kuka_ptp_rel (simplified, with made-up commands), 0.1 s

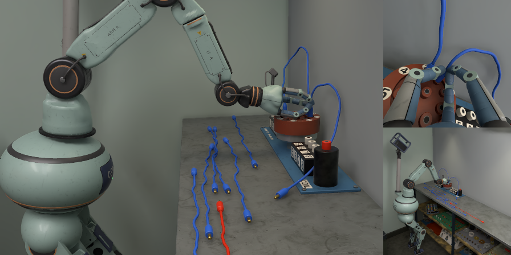R joints -1 38 111 1 -56 87, 683 10 147, 98 1 -20, 2 -100 4, 1, tips 0 -12 145, 7 3 147, -1 6 141. Torso joints 275. Base. Camera 331 -1282 432, 0 97 -25, 100 -1 -5

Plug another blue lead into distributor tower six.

PTP_REL {A1 -0.05, A2 -0.03, A3 0.07, A4 0.07, A5 -0.04, A6 -0.04}
GRIP(41.9)
